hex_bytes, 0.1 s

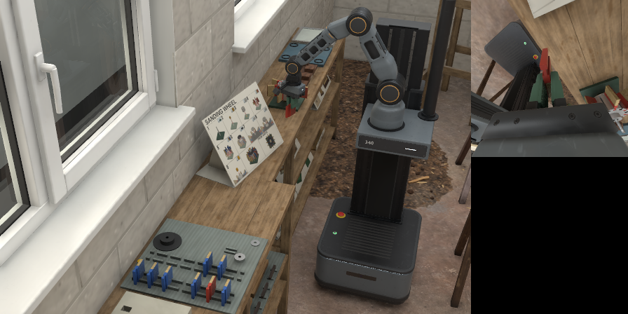R 253 1282 2505, 0 100 0, -77 -1 64, 10. Base. Camera 1437, 0 53 85, 100 0 0

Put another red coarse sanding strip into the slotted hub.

6DB8827D38027EE83DFF7800800800
